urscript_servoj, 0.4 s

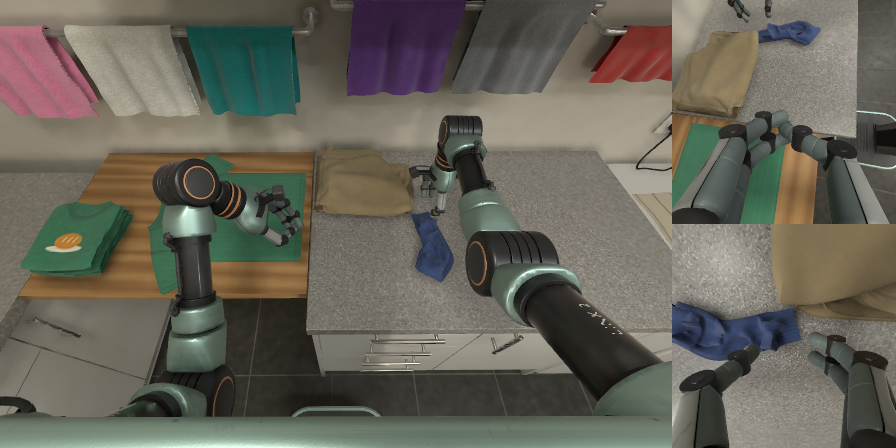R joints 49 2 44 2 -93 -3, 651 -261 230, 0 0 -100, 100 2 0, 54, tips 0 -36 145, 12 35 146, -12 35 146. L joints 13 -6 118 31 -111 20, 486 87 356, 23 -56 -80, -97 -11 -20, 0, tips 0 3 140, 12 -3 146, -12 3 142. Torso joints 877. Base. Head 0 54. Camera 127 0 869, 58 0 -81, 0 -100 0
servoj([0.8545, 0.0412, 0.7707, 0.0286, -1.6211, -0.0534]) # right
rq_move(146) # right
set_thumb([0.000, -0.036, 0.145]) # right
set_index([0.012, 0.035, 0.146]) # right
set_middle([-0.012, 0.035, 0.146]) # right
servoj([0.2206, -0.0970, 2.0603, 0.5373, -1.9442, 0.3436]) # left
rq_move(255) # left
set_thumb([0.000, 0.003, 0.140]) # left
set_index([0.012, -0.003, 0.146]) # left
set_middle([-0.012, 0.003, 0.142]) # left
set_torso([0.877])
set_base([0.000, 0.000, 0.0000])
set_head([-0.0016, 0.9488])

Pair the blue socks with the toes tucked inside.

servoj([0.8516, 0.0419, 0.7867, 0.0292, -1.6361, -0.0536]) # right
servoj([0.2266, -0.0988, 2.0688, 0.5383, -1.9569, 0.3519]) # left
set_thumb([0.000, 0.008, 0.142]) # left
set_index([0.012, -0.001, 0.145]) # left
set_middle([-0.012, -0.008, 0.147]) # left
set_torso([0.840])
